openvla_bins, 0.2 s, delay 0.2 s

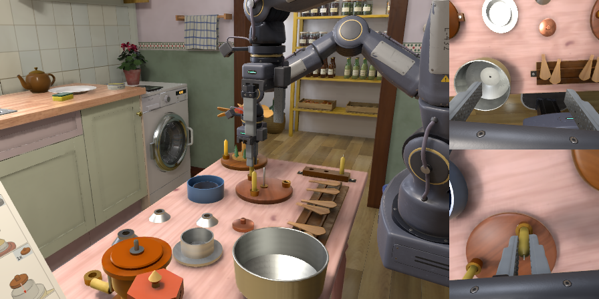R 87 38 1186, 1 95 31, 56 -26 79, 13. L 83 -54 756, 1 95 31, 55 -26 79, 110. Base. Camera 482, -1 -95 -31

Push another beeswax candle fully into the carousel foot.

128 130 129 128 128 128 0 128 128 128 128 128 128 255 128 128 128
